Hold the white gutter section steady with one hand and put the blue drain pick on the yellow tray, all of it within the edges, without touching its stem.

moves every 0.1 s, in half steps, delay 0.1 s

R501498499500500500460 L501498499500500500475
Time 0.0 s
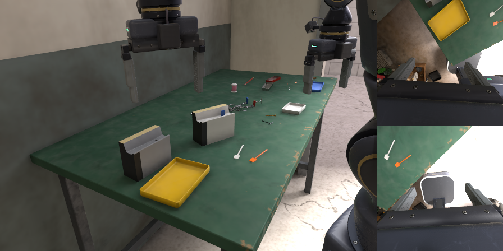C524 R590557422500600500594500535110e651465385 L490539366500600500594500535110e532460303

R492500503504500501460 L505502518503510500500
R473502510510498504460 L508508549507524498500
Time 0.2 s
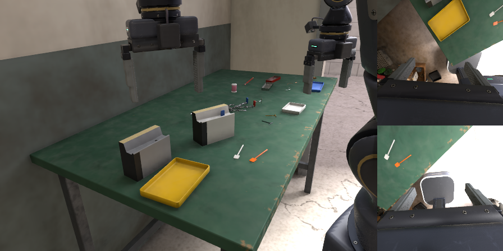C524 R590557422500600500594500535110e650465385 L490539367500600500594500534110e532460303

R456504516514496508500 L508512575510534496500
R444504518519494510460 L507516582511538497500
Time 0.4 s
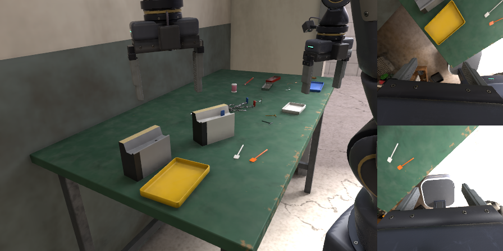C524 R586557424499600504594500535088e649465385 L491540373501600503597498525093e530460305

R441504518521494510460 L508520581511538497500
R439504516523496511460 L510522579513538496500
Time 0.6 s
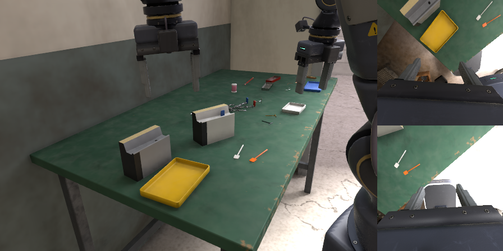C524 R578558426494599513592500538059e644466386 L492542383504600507600496508085e526462313

R438506518521496512500 L508524581513540496500
R437506516521494512500 L507524579514540497500
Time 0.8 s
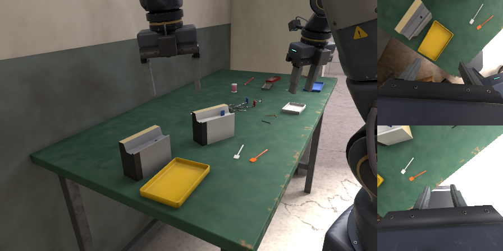C524 R572558428490597520592501539031e641466386 L493545392507599510600494493085e523464319

R438506518523494511500 L508526578511538497500
R439508516523494511500 L508528578511538497500
